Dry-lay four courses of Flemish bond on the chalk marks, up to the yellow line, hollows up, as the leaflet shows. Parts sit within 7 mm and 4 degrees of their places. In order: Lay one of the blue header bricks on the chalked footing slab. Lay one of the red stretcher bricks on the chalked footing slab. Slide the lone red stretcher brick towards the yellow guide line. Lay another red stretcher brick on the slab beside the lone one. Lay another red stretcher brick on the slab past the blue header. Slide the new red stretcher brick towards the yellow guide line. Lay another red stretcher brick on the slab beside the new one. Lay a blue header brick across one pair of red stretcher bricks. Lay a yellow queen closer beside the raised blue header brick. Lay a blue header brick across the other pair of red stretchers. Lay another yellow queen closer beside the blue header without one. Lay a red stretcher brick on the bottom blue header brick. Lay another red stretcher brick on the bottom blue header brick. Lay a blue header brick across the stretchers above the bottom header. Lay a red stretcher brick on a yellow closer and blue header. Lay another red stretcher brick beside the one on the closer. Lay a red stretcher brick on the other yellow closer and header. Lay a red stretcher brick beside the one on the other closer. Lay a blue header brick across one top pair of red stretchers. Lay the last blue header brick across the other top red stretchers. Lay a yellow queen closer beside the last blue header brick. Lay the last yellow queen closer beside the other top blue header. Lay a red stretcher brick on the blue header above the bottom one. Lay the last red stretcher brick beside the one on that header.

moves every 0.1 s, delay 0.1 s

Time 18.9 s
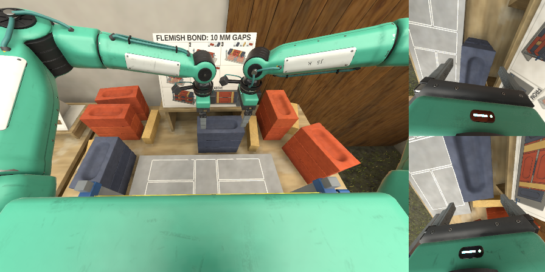C556 R538608348500600499500501600110e617521310 L497609348499600500499500600110e409531330 E499556

R499534500e494516510 L499533501
R500534499e495518510 L499533499
R500526499e495514508 L500526499
R499518498 L500517499
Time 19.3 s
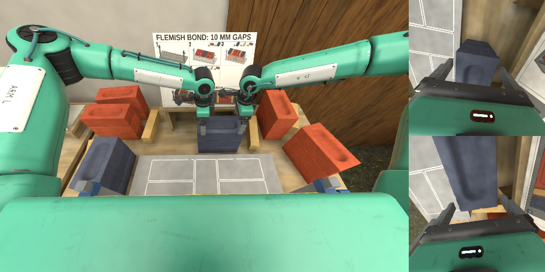C556 R538621347500600499500501600110e615526313 L496621349499600500499500600110e411537331 E499556

R499512498 L500512498
R499505499 L499505499
hold
hold
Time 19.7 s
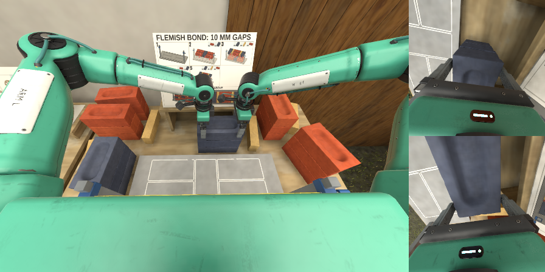C556 R538626347500600499500501600110e614529314 L496626349499600500499500600110e411541332 E499556

R500498499500500500460 L500499499500500500460
R500499499500500500460 L500499499500500500460
R499499498500500500460 L500499499500500500490
R499499499500500500490 L500499499500500500490
R499499499500500500490 L500499499500500500490
R499499499500500500490
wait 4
R499491498 L500491499e500493499
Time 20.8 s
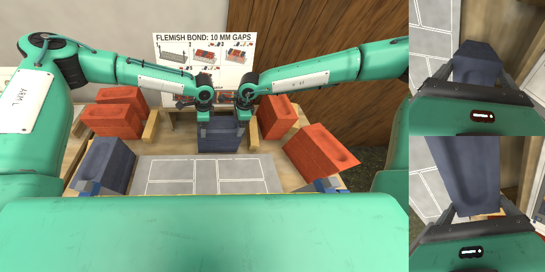C556 R538626348500600499500501600103e614529314 L497626349499600500499500600102e411541332 E499556

R499482497500501500500 L500482499500501500500
R499473490500506500500 L500473499501506500500
R499470481500511500500 L500470498501511500500
R498473475500515500500 L500474498501515500500
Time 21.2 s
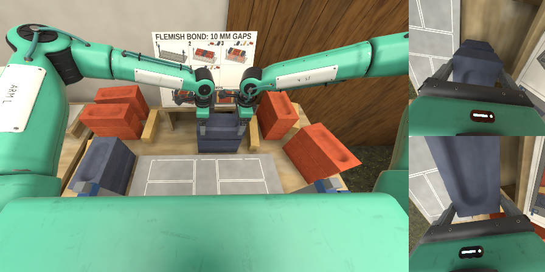C556 R538618343500600499509501600103e616525311 L497618348499600500508501600102e410536330 E499556

R498482474500517500500e502489494 L501483499501517500500
R497491474500518500500e501491496 L502492500501518500500
R496496474500518500500e499494498 L503497499500518500500
R495497474500518500500e498496499 L504497498500518500500
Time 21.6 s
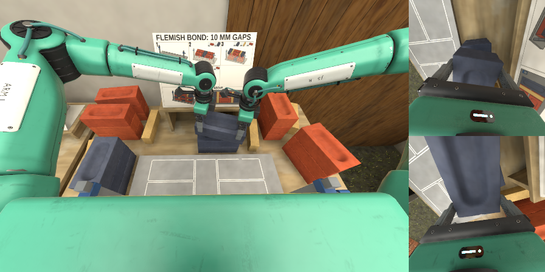C556 R536615333500600499535501594103e617521309 L498616348499600500534500594102e411536330 E499556

R494497473500518500500e498496500 L504497497500518500500
R494497474500518500500e496496501 L505497497501518500500
R493498474500518500500e495496502 L506498497500518500500
R492498475499518500500e493497503 L507499496500518501500
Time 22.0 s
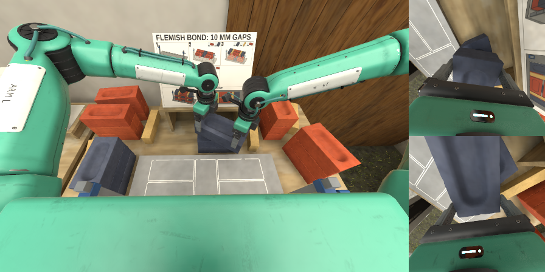C556 R534616324500600500556500583103e616519309 L500616348500600500555500583102e412537331 E499556

R491499475499518500500e490497505 L507499496500518501500
R490499476500518500500e488498506 L508498495501518500500
R490498477500517499500e487497507 L508498495501517500500
R490498479499516499500e487498507 L508498494501516500500
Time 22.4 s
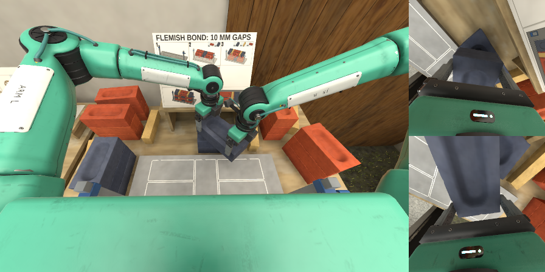C556 R530617315499600500577501564103e613518311 L503617347499600500576501565102e415538332 E499556

R491498482499514500500e488499506 L507498495501514501500
R493498486500511500500e491500504 L506497496501511501500
R495497489500508500500e492500503 L505497496501508500500
R496496492499505499500e494498502 L502496497501504500500
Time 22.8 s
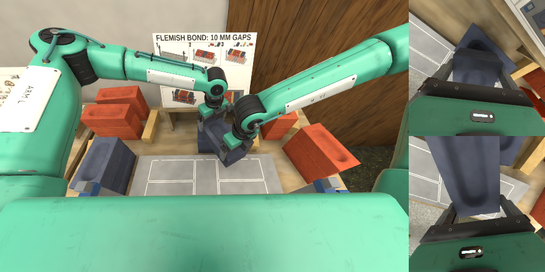C556 R527618309500600500588501547103e608517314 L507618345499600500587501548102e419539333 E499556

Re496499501 L501496498501503500500
R498496496
R499496497500500500500
hold
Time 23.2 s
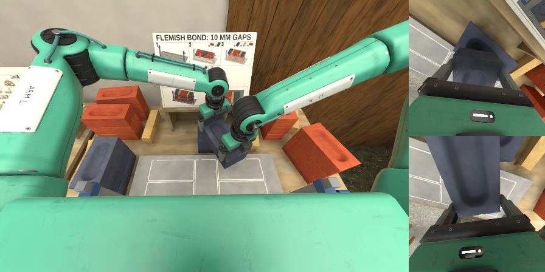C556 R526618308500600499590501544103e607517314 L507618344499600500589501546102e419539333 E499556

hold
R499495498 L499495499
R499490498e501493499 L499490499e500494500
R499482498e501485499 L499482499e500486500
R499475498e501478499 L499474499e501479500
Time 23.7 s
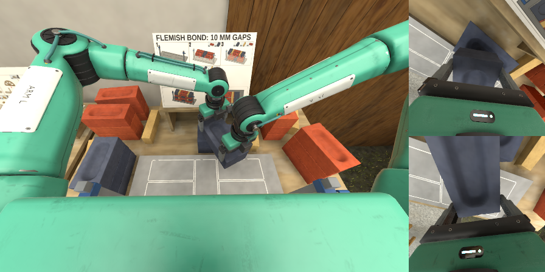C556 R527618308500600499589501545103e607517314 L507618344499600500589501546102e419539333 E499556

R499472497e501476498 L499471499e501476500
R499472497e502477498 L499472499e501477500
R499477498e501481500 L499478499e501480500
R499486498e499490502 L499486499e501490500
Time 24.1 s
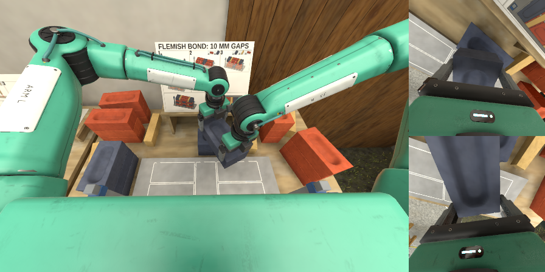C556 R526617308500600499590501545103e607515314 L507617344499600500589501546102e419537333 E499556

Re499498501 Le501498501
hold
hold
hold
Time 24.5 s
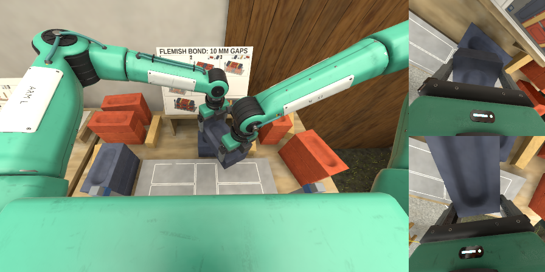C556 R526618307500600499589501545103e607517314 L507619344499600500589501546102e419540333 E499556

hold
B496505500
B486514500
R498495497 B475526499
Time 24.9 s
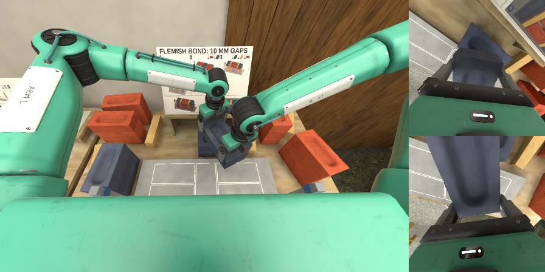C556 R526618307500600499590501545103e606517314 L507618344499600500589501546102e418539332 E499556

L495493495 B469533499
B468534500
L498495499500500500500 B473528500
B483517500
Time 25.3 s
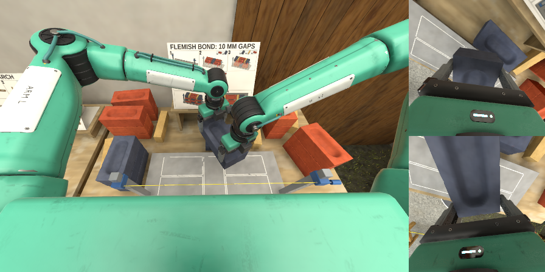C556 R526618307500600499589500545103e607517315 L507618344499600501589500546102e419539333 E499556

hold
hold
hold
hold
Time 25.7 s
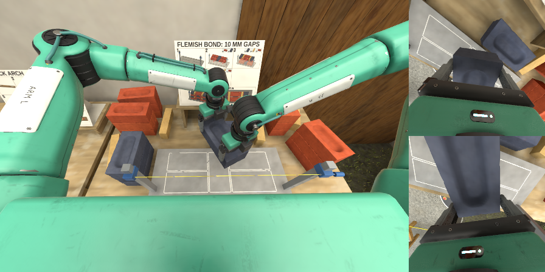C556 R527618308500600499589501545103e607517314 L507619345499600500589501546102e419540333 E499556

hold
hold
hold
hold
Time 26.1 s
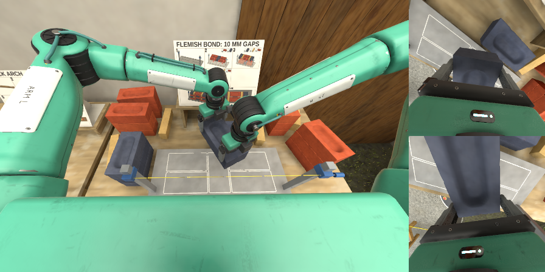C556 R527618308500600499589501545103e607517314 L507618344499600501589501546102e419539333 E499556

R498499497500502500500 L502499499501502500500
R496502494500506500500 L503502498501506500500
R492508491500511500500 L506508497500511500500
R490513489499514500500 L509514497500514500500
